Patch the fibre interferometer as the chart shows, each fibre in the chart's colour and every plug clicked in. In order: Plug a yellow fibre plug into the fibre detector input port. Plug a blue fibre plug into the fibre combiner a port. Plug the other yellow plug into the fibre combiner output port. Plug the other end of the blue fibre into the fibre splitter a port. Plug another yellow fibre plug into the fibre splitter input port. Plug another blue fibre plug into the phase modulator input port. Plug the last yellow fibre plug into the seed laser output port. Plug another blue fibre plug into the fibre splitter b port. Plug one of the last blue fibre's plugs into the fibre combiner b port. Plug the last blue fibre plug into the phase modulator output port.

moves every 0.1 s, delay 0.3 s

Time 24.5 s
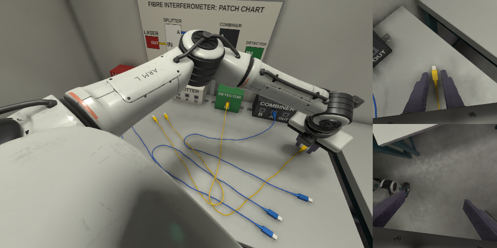C545 R631558171500600500571500429128e573500125 L603610330542586528555500417027e504531326 E545545

hold
hold
L500498500
L500491500e498491500
L500484501
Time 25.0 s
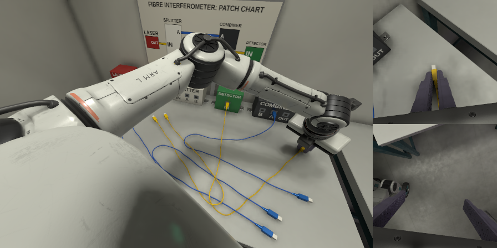C545 R631558171500600500571500429128e573500125 L603611330542587528555500417011e504532326 E545545

L498479504500497500500
L496477509500492500500
L491481518499482500500
L487487528500472500500
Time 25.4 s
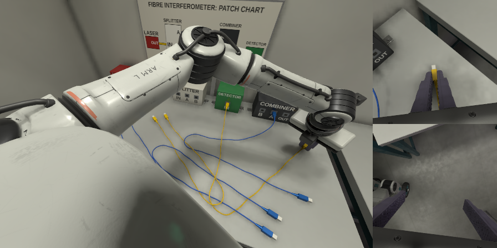C545 R631558171500600500571500429128e573500125 L603607330542586528556500417011e504529326 E545545

L486495536500468501500e512498488
L487500538500468501500e514504486
L492503533501476500500e514508487
L496506525501485500500
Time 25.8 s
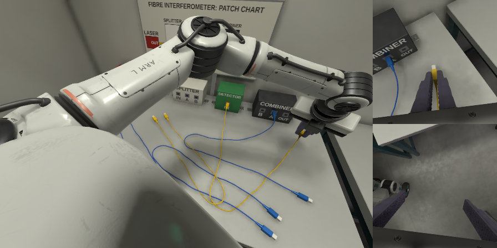C545 R631558171500600500571500429128e573500125 L597599342528587541583500444011e506525323 E545545

L499505515501493500500
L501503506
L501502502
hold
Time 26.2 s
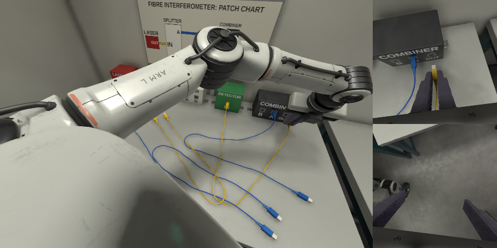C545 R631558171500600500571500429128e573500125 L595601353516587547595500467011e510528319 E545545

hold
L502500505
L503500509
L503500509
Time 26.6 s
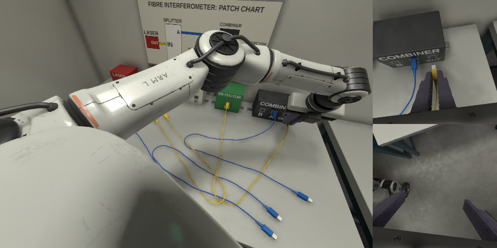C545 R631558171500600500571500429128e573500125 L595602354516587547595500468011e511529318 E545545

L503500508500500499500
L503500507
L503500507
L503500508
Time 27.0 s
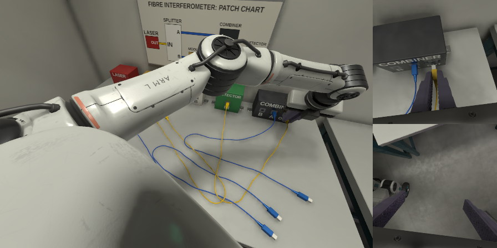C545 R631558171500600500571500429128e573500125 L596601358516587547595500468011e512531317 E545545

L503500510
L504500512
L505500513
L504500512
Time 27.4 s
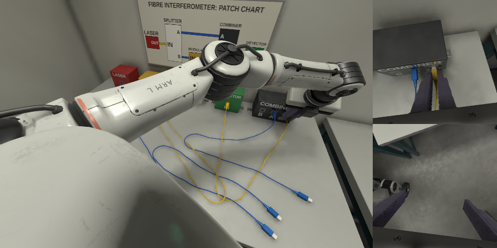C545 R631558171500600500571500429128e573500125 L597601361516587547595500468011e513533316 E545545

L503500510
L502500505
L500500499
L499500498
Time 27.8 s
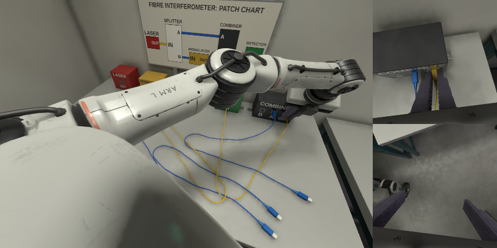C545 R632558171500600500571500429128e573500126 L598602362515588546595500468011e516535314 E545545

hold
hold
L500500498499500501516
hold
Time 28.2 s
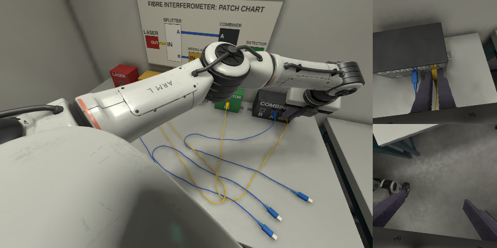C545 R631558171500600500571500429128e573500125 L598601361517586548595499468011e513533316 E545545

hold
L499500498500500500500
hold
hold
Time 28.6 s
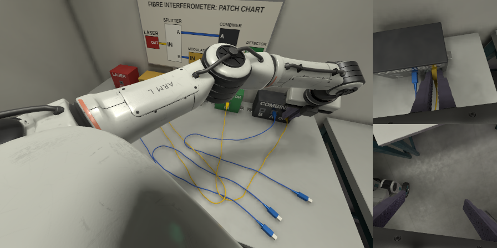C545 R631558171500600500571500429128e573500125 L598601361516587547595500468011e514533315 E545545

L500499500
L499493498
L499487495
L497483489500505500500
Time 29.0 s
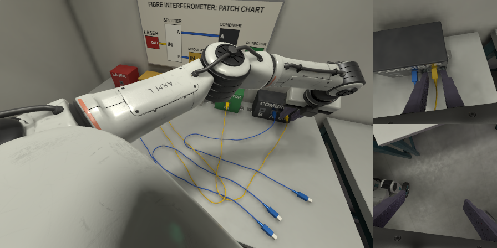C545 R631558171500600500571500429128e573500125 L597601361516587547595500468027e513533316 E545545

L495484481499511501500e481477517
L492490472498520501500
L490496461497529502500
L488500454496536503500
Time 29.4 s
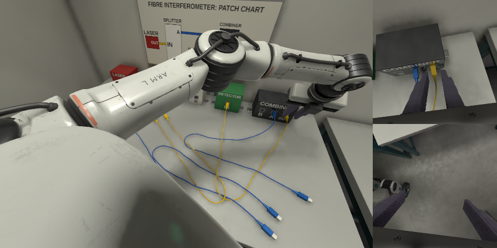C545 R631558171500600500571500429128e573500125 L596595356520587545592500460027e508526320 E545545

L487503448496541504500e469495522
L486504444497544504500e475499517
L486505443497546505500e481505513
L486506444498546505500e490508508
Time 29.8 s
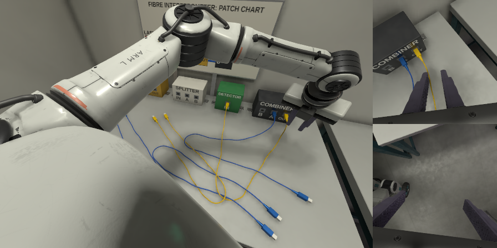C545 R631558171500600500571500429128e573500125 L591594336536590527559500419027e494521331 E545545

L487506444499545505500
L486506444500545506500
L486509444501545506500
L489510453501538504500e514510493
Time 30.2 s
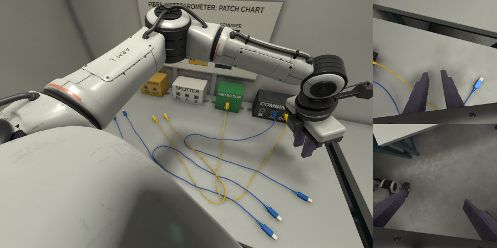C545 R631558171500600500571500429128e573500125 L585596311538593498493501400027e489524335 E545545

L492510468500525502500e511506494
L495508483500514501500
L498506494
L500503499500501500500
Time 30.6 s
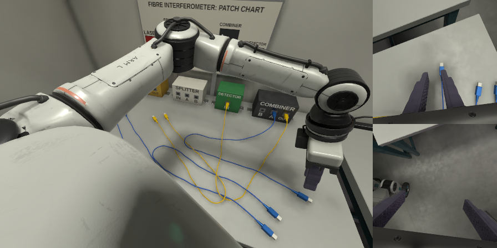C545 R631558171500600500571500429128e573500125 L580600291526595482442500419027e494528333 E545545

hold
hold
L501507500
L501515500
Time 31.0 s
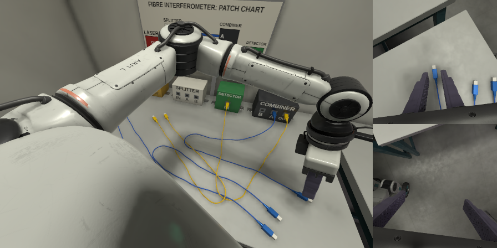C545 R631558171500600500571500429128e573500125 L579602289525595480437500422027e494529333 E545545

L500519500
L500517500
L500513500
L500510500500500501473
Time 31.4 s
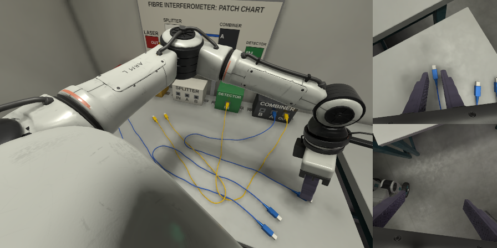C545 R631558171500600500571500429128e573500125 L579606289524595480437500422027e495531333 E545545

L500506500
hold
hold
hold
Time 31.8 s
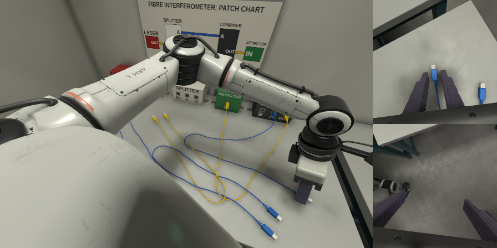C545 R631558171500600500571500429128e573500125 L580612289524595480437500422027e496534332 E545545

hold
L500498500
L500491500
L499483501500499500500
L495479506500497500500
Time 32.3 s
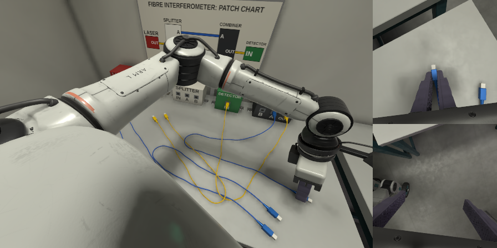C545 R631558171500600500571500429128e573500125 L579612289524595480438500422011e496534332 E545545

L489478513500493500500e485483508
L475483527500484500500e469483516
L462489540500476500500e452485522
L456495547500473500500e445489521
